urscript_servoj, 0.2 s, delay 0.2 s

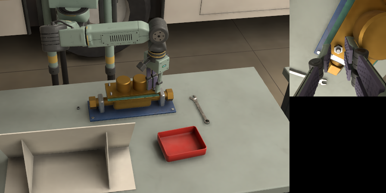R joints 10 115 -80 99 -63 95 143, 567 334 120, 0 0 -100, -77 -63 0, 22. Torso joints 603. Base. Camera 1814 241 1130, -76 3 -65, 2 100 3
servoj([0.1813, 2.0108, -1.3998, 1.7313, -1.1034, 1.6545, 2.4944])
rq_move(209)
set_torso([0.603])
set_base([0.000, 0.000, 0.0000])

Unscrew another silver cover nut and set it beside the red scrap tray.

servoj([0.1850, 2.0101, -1.3992, 1.7348, -1.1033, 1.6544, 2.4942])
rq_move(238)
set_base([0.000, 0.000, -0.0003])
